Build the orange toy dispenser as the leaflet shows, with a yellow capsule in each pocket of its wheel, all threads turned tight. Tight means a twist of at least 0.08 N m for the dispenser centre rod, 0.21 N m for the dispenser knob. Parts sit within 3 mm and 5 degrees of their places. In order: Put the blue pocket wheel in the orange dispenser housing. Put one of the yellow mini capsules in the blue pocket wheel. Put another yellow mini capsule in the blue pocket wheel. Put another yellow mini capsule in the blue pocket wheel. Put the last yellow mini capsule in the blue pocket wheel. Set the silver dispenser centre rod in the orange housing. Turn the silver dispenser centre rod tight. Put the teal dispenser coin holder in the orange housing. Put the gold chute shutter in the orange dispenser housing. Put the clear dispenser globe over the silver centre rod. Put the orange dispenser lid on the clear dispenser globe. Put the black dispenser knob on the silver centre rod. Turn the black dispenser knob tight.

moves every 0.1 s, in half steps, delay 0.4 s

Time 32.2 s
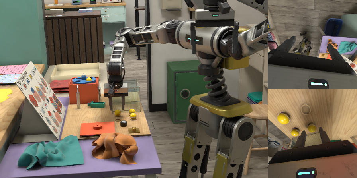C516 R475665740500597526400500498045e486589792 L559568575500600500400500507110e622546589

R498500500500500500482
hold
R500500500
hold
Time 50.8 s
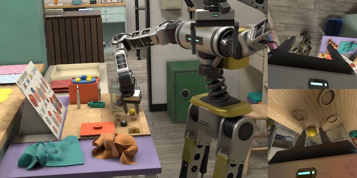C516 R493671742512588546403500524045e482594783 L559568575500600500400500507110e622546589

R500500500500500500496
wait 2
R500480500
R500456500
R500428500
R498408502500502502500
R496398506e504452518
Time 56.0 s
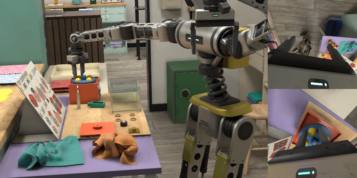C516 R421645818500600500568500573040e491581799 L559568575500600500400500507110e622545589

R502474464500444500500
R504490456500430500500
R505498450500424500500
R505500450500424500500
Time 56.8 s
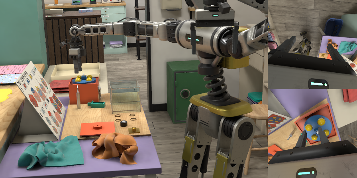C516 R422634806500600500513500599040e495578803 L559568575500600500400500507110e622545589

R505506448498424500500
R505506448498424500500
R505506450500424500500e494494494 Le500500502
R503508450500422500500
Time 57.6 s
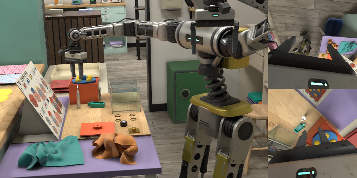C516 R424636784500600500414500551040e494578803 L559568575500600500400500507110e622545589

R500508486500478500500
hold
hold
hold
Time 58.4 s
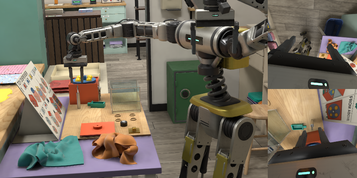C516 R425639773500600500400500498040e492579800 L559568575500600500400500507110e622545589

R500576500
R500552500
R500526498500500500500
hold
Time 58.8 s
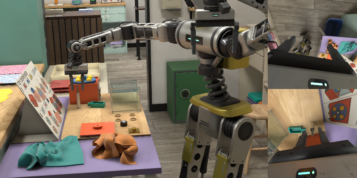C516 R425652773500600500400500498040e491581799 L559568575500600500400500507110e622545589

R500500500
R500500500500500500460
hold
hold
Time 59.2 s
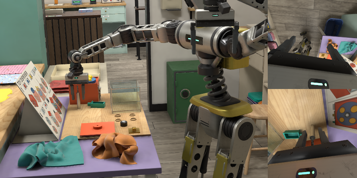C516 R425662773500600500400500498040e489585797 L559568575500600500400500507110e622545589

hold
hold
hold
R500480502
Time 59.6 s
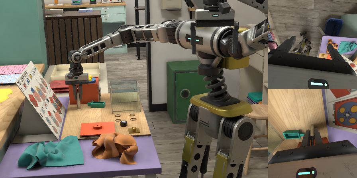C516 R425662773500600500400500498016e489585797 L559568575500600500400500507110e622545589

R500460504500496500500
R502440514500488500500
R504424526500480500500
R504414536500472500500
R504410544500464500500
R505412550500460500500
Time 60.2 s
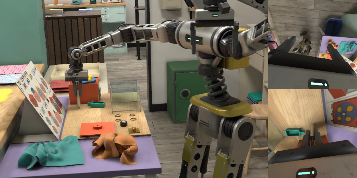C516 R425656774500600500400500496016e490584798 L559568575500600500400500507110e622545589

R505416556500456500500
R505430568500446500500
R507448580500434500500
R509468586502430498500
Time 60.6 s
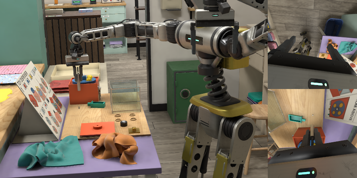C516 R426637782500600500404500473016e494579803 L559568575500600500400500507110e622545589

R507484582502434500500
R505498566502446500500
R506504544500462500500
R502504522500480500500
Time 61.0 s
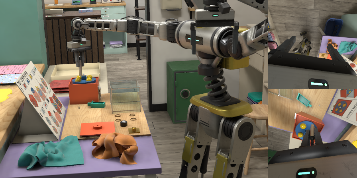C516 R427624796499600499420499440016e498577807 L559568575500600500400500507110e622545589

hold
R500500500
hold
hold
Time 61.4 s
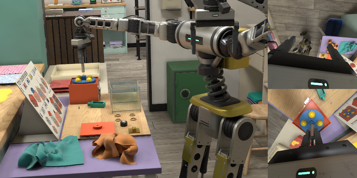C516 R429623811500600500452500412016e500576809 L559568575500600500400500507110e622545589

R502502498
R502506498502498500500
R500508500
R500508500500500500500
R500508500
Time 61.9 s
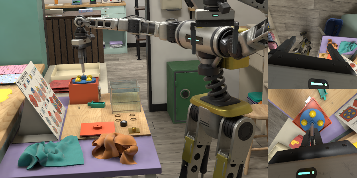C516 R429623811500600500453500412016e500576809 L559568575500600500400500507110e622545589

R500508500
R500508500
R500508500
hold
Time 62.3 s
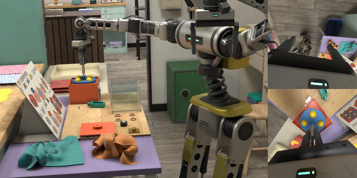C516 R429625811500600501453501412016e501577809 L559568575500600500400500507110e622545589

hold
R500502500500548500500
R500500500500596500500
R500500500500614500500
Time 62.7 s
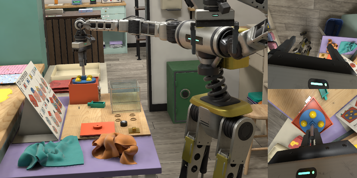C516 R429627811500600500453500412016e501577809 L559568575500600500400500507110e622545589

R500500500500616502500
R500500500500616502500
R500500500500616500500
R500500500500616500500
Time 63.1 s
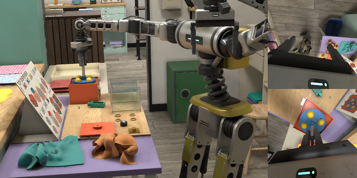C516 R429627811500600500425500433016e501577809 L559568575500600500400500507110e622545589

R500500500500616502500e504494502 Le498500500
R502500500500616502500
R502500500500616500500
R502500500500614500500
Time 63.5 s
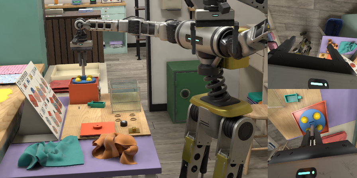C516 R429627811500600500401500514016e501577809 L559568575500600500400500507110e622545589

R502500500500614502500
R502500500500616502500
R502500500500616500500
R502502500500616500500
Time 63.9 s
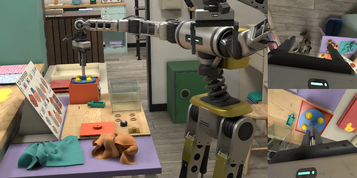C516 R429627811500600500439500579016e501577809 L559568575500600500400500507110e622545589

R502502500500616500500
R502502498500616500500
R502502498500616500500
R502502498500614502500
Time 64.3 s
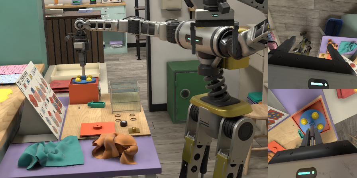C516 R429627811500600500521500598016e501577809 L559568575500600500400500507110e622545589

R500502498500614502500
R500502498500616500500
R500502498500616500500
R500502498500616500500e502492502 Le500500500
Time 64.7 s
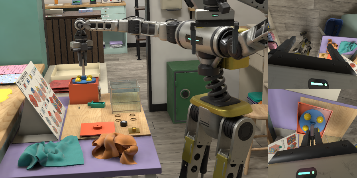C516 R429627811500600500593500537016e501577809 L559568575500600500400500507110e622545589

R500502498500608502500
R500502500500566502500
R500502500500524500500
hold
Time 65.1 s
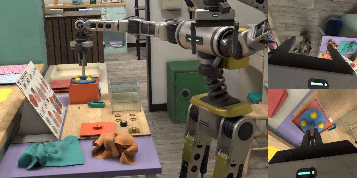C516 R429627811500600500588500453016e501577809 L559568575500600500400500507110e622545589

hold
R500500500500500500500
hold
hold
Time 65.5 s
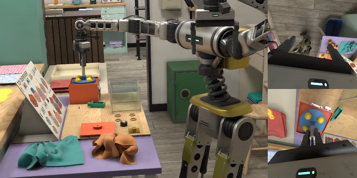C516 R429627811500600500553500415016e501576809 L559568575500600500400500507110e622545589

hold
R500500500500500500515
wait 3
R500500500500496500500
R500500500500458502500
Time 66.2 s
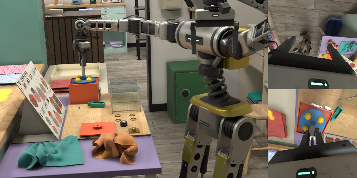C516 R429627811500600500552500415031e501576809 L559568575500600500400500507110e622545589

R500502500500412502500
R500502500500390500500
R500500498500386500500
R500500498502384500500
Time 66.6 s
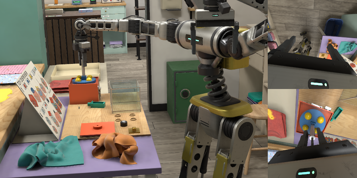C516 R429627811500600500556500417031e501576809 L559568575500600500400500507110e622545589

R500500500502384500500
R500500500500384500500
R500500500500384500500
R500500500500384500500
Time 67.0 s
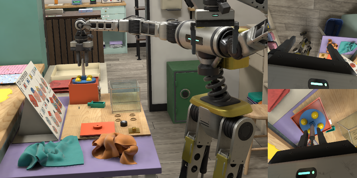C516 R429627811499600500599501485031e501577809 L559568575500600500400500507110e622545589

R500500500502384500500
R500500500502386500500
R500500502500386500500
R500500502500384500500
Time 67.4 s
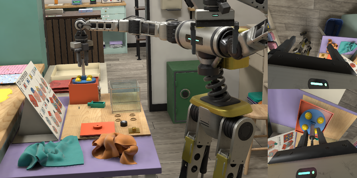C516 R429627811500600500575500566031e501577809 L559568575500600500400500507110e622545589

R500500500500384500500
R500498500500384500500
R500500500500384500500
R500500500500384500500e500492500 Le500500500
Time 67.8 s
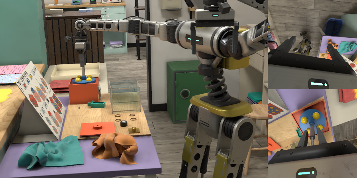C516 R429627811500600500509500600031e501577809 L559568575500600500400500507110e622545589

R500500500500386500500
R500498500500386500500
R500500500502384500500
R500500500500384500500
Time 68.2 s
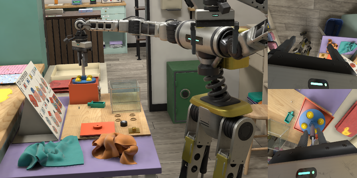C516 R429627811500600500429500571031e501577809 L559568575500600500400500507110e622545589

R500500500500384500500
R500500500500384500500
R500500500502388500500
R500500500502424500500
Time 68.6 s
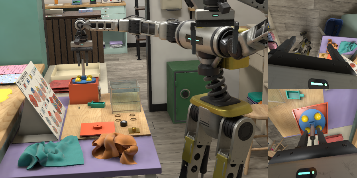C516 R429627811500600501402500480031e501576809 L559568575500600500400500507110e622545589

R500500500500470500470
hold
hold
hold
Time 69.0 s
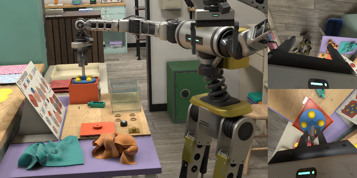C516 R429627811499600500442500419031e501577809 L559568575500600500400500507110e622545589

R500500500500502500500
R500500500500538500500
R500500500500586500500
R500500500500610500500
R500500500498614500500
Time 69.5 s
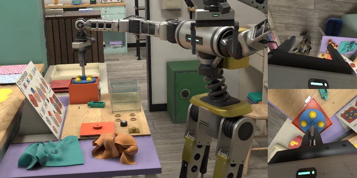C516 R429627811499600500453500412016e501577809 L559568575500600500400500507110e622545589

R500500500498616500500
R500500500500616500500
R500500500500616500500
R502500502498616502500
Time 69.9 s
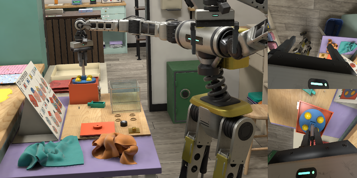C516 R429627811500600501410500456016e501577809 L559568575500600500400500507110e622545589

R502500500500616502500
R502500500500616502500
R502500500500616502500
R502500500500616502500e504492502 Le500500500
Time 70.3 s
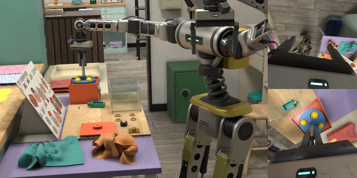C516 R429627811500600501409500541016e501577809 L559568575500600500400500507110e622545589

R502500500500614502500
R502500500500614502500
R502500500500616500500
R502500500500616500500
